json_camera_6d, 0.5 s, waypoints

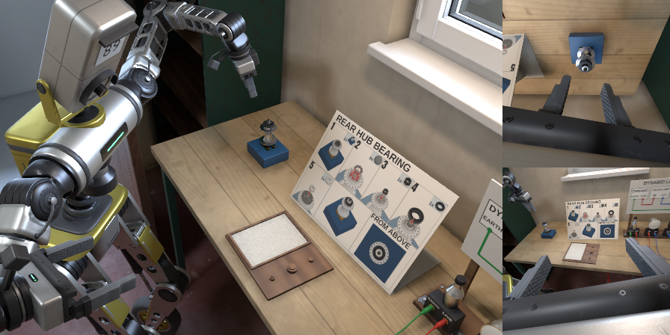R -221 144 720, 70 -24 68, 71 37 -60, 110. L -3 -235 1412, 24 67 70, -28 -65 71, 45. Base. Camera 1019, 0 -76 -65
{"right": {"position": [-0.221, 0.144, 0.720], "rotation": [0.110, -0.896, -0.431, 0.710, 0.374, -0.596], "gripper": 0.110}, "left": {"position": [-0.003, -0.235, 1.412], "rotation": [-0.930, 0.366, -0.031, -0.278, -0.646, 0.711], "gripper": 0.045}, "base": [0.000, 0.000, 0.000]}

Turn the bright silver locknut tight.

{"right": {"position": [-0.221, 0.144, 0.720], "rotation": [0.110, -0.896, -0.431, 0.710, 0.374, -0.596], "gripper": 0.110}, "left": {"position": [-0.005, -0.227, 1.418], "rotation": [-0.900, 0.432, -0.047, -0.337, -0.624, 0.705], "gripper": 0.045}, "base": [0.000, 0.000, 0.000]}
